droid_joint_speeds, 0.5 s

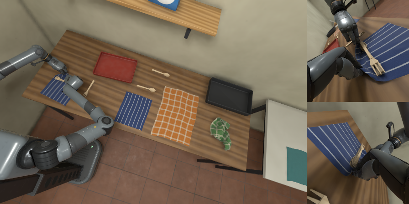R joints 44 43 -63 106 53 -46 -21, 559 -2 38, 31 -4 -95, 13 99 0, 0, tips 16 41 124, 24 52 125, 6 44 123, -14 43 56. L joints 53 37 -48 66 99 -73 -73, 619 124 28, 0 -3 -100, 12 99 -3, 0, tips 16 -36 125, 24 -51 125, 6 -49 125, -13 -40 59. Torso joints 706. Base. Camera 168 -585 1146, 35 -2 -94, 24 -96 11

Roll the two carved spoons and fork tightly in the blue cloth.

[0.00, 0.00, 0.00, 0.00, 0.00, 0.00, 0.00, 1.00, 0.000, 0.000, 0.000, 0.000, 0.000, 0.000, 0.000, 0.000, 0.000, 0.000, 0.000, 0.000, -0.04, 0.09, 0.02, 0.18, 0.00, 0.00, 0.09, 1.00, 0.000, 0.000, 0.000, 0.000, 0.000, 0.000, 0.000, 0.000, 0.000, 0.000, -0.004, -0.004, 0.000, 0.000, 0.000, 0.000]
